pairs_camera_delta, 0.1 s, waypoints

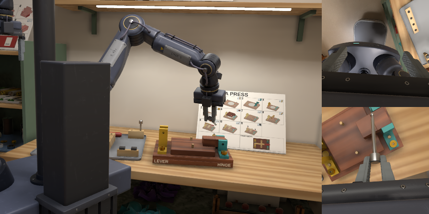R 191 44 1160, 10 85 51, 90 14 -41, 19. L -530 -170 1007, -4 98 17, 61 -11 78, 110. Base. Camera 436, 4 -98 -17

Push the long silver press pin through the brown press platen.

R: position x=+41 y=+54 z=-37 rotation rx=+12.5 ry=-10.4 rz=-7.2 grip=-19 | L: position x=+0 y=+0 z=+0 rotation rx=+0.1 ry=+0.0 rz=+0.0 | base forward=+0 left=+0 turn_left=+0.0
